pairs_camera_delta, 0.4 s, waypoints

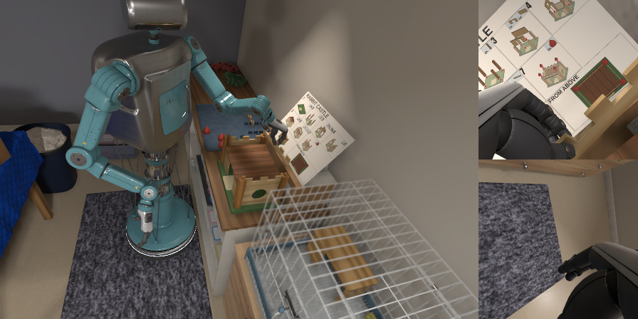R -453 321 1131, -68 53 51, 41 85 -34, 96, tips 15 -12 123, 21 106 124, 4 106 125. L 178 -81 1205, -8 75 66, -96 11 -24, 0, tips 16 -38 124, 21 -54 125, 4 -53 125. Base. Camera 1774, 15 -74 -65

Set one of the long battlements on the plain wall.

R: position x=+0 y=+0 z=+0 thumb thumb_x=+0 thumb_y=+0 thumb_z=+0 middle middle_x=+0 middle_y=+0 middle_z=+0 | L: position x=+2 y=+10 z=-3 rotation rx=-0.4 ry=+0.1 rz=-0.2 grip=-1 thumb thumb_x=+1 thumb_y=-18 thumb_z=-7 index index_x=-1 index_y=+10 index_z=-4 middle middle_x=+0 middle_y=+7 middle_z=-4 | base forward=+0 left=+0 turn_left=+0.0
